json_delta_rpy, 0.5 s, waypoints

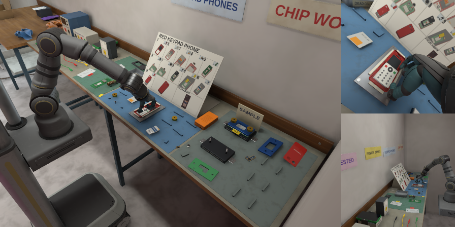R 400 -236 28, -14 11 -98, 99 1 -14, 30, tips 12 10 91, 13 69 92, 5 37 62. Base. Camera -122 -919 704, 55 55 -63, 71 -70 1

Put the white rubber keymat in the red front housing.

{"arm": {"position": {"x": -1.1, "y": 3.3, "z": -10.3}, "rotation": {"roll": 0.0, "pitch": 0.0, "yaw": -0.1}, "thumb": {"thumb_x": -0.1, "thumb_y": -0.2, "thumb_z": -0.1}, "index": {"index_x": 0.0, "index_y": 0.2, "index_z": 0.0}, "middle": {"middle_x": 0.0, "middle_y": -0.6, "middle_z": 0.6}}}
